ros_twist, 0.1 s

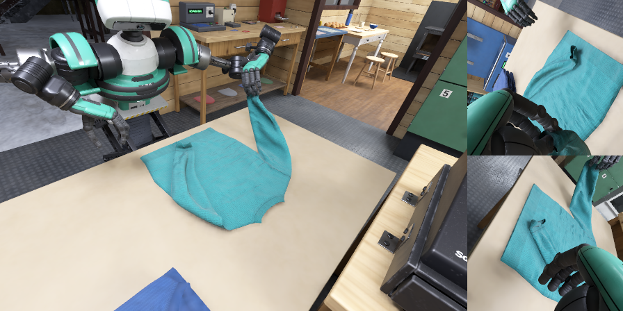R 383 -251 926, 18 -1 -98, 18 98 2, 41, tips 15 19 125, 21 75 125, 4 75 125, -13 76 122, -28 78 110. L 477 258 985, 36 -8 -93, 8 100 -6, 0, tips 18 -50 121, 31 -55 126, 3 -54 125, -12 -49 122, -27 -51 109. Base. Camera 999 -430 1331, -51 61 -61, 71 69 9

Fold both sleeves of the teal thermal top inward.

right_twist: {linear: {x: -0.003, y: -0.032, z: 0.006}, angular: {x: 0.07, y: -0.01, z: -0.12}}
right_gripper: {position: 0.041}
right_thumb: {thumb_x: 0.000, thumb_y: 0.000, thumb_z: 0.000}
right_index: {index_x: 0.000, index_y: 0.000, index_z: 0.000}
right_middle: {middle_x: 0.000, middle_y: 0.000, middle_z: 0.000}
right_ring: {ring_x: 0.000, ring_y: 0.000, ring_z: 0.000}
right_little: {little_x: 0.000, little_y: 0.000, little_z: 0.000}
left_twist: {linear: {x: -0.028, y: -0.140, z: 0.009}, angular: {x: 0.29, y: -0.23, z: -0.34}}
left_gripper: {position: 0.000}
left_thumb: {thumb_x: 0.000, thumb_y: 0.000, thumb_z: 0.000}
left_index: {index_x: 0.000, index_y: 0.000, index_z: 0.000}
left_middle: {middle_x: 0.000, middle_y: 0.000, middle_z: 0.000}
left_ring: {ring_x: 0.000, ring_y: 0.000, ring_z: 0.000}
left_little: {little_x: 0.000, little_y: 0.000, little_z: 0.000}
cmd_vel: {linear: {x: 0.000, y: 0.000}, angular: {z: 0.00}}
